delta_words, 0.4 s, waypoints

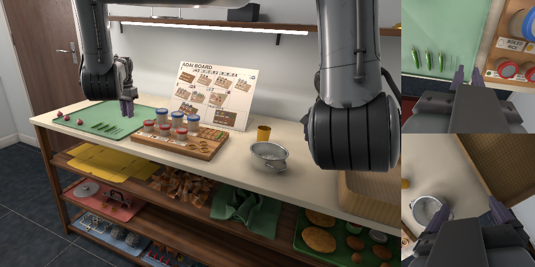R 386 330 654, 25 94 23, 66 0 -75, 94. L -306 401 1008, 1 100 0, 90 -1 -43, 22. Base. Camera 1289, 1 43 90, 100 -3 0

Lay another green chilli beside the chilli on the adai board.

R right 0 L left 84 down 25 away 15 tipaway 0 B500500500
